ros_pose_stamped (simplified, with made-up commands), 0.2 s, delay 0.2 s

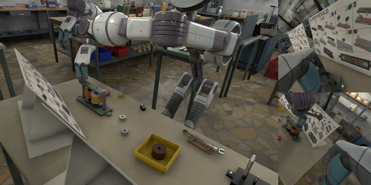R 573 -533 201, 0 0 -100, 94 35 0, 44, tips 21 26 153, 30 90 155, 6 90 154. L 687 -227 113, -1 1 -100, -71 -70 0, 1, tips 24 -43 133, 27 -73 136, 9 -55 93. Base. Camera 1152 531 514, -67 -57 -47, -67 74 7
right_pose: {position: {x: 0.5732, y: -0.5330, z: 0.2009}, orientation: {x: -0.571, y: -0.821, z: -0.002, w: 0.001}}
right_gripper: {position: 0.0442}
right_thumb: {thumb_x: 0.0215, thumb_y: 0.0258, thumb_z: 0.1534}
right_index: {index_x: 0.0295, index_y: 0.0904, index_z: 0.1549}
right_middle: {middle_x: 0.0061, middle_y: 0.0903, middle_z: 0.1544}
left_pose: {position: {x: 0.6874, y: -0.2271, z: 0.1131}, orientation: {x: -0.923, y: 0.384, z: 0.004, w: 0.002}}
left_gripper: {position: 0.0007}
left_thumb: {thumb_x: 0.0242, thumb_y: -0.0427, thumb_z: 0.1332}
left_index: {index_x: 0.0270, index_y: -0.0730, index_z: 0.1357}
left_middle: {middle_x: 0.0089, middle_y: -0.0545, middle_z: 0.0928}
base: {forward: 0.0000, left: 0.0000, turn_left: 0.000}

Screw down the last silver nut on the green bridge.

right_pose: {position: {x: 0.5731, y: -0.5322, z: 0.2017}, orientation: {x: -0.571, y: -0.821, z: -0.001, w: 0.001}}
right_thumb: {thumb_x: 0.0215, thumb_y: 0.0259, thumb_z: 0.1534}
right_index: {index_x: 0.0295, index_y: 0.0900, index_z: 0.1549}
left_pose: {position: {x: 0.6910, y: -0.2249, z: 0.1136}, orientation: {x: -0.657, y: 0.754, z: 0.001, w: -0.001}}
left_gripper: {position: 0.0000}
left_thumb: {thumb_x: 0.0250, thumb_y: -0.0488, thumb_z: 0.1305}
left_index: {index_x: 0.0280, index_y: -0.0671, index_z: 0.1322}
left_middle: {middle_x: 0.0089, middle_y: -0.0541, middle_z: 0.0862}
